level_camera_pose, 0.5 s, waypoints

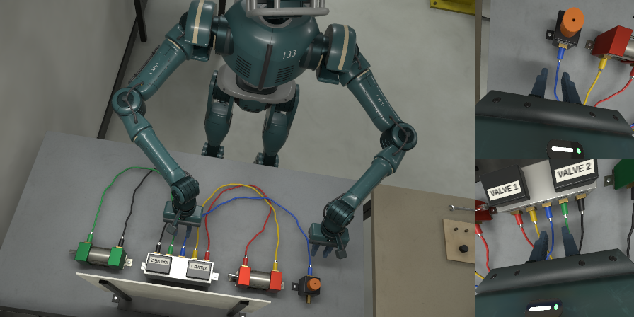R -49 1228 316, -5 95 -32, -99 -1 12, 27. L 386 1228 262, -3 94 -33, -99 1 12, 27. Base. Camera 1343, 9 90 42, 99 -10 0
R488807329495595468401499512027 L597807315497594467401501512027 B500500500

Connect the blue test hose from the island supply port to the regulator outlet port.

R485793345495594468401499512027 L603793330497595468401501513027
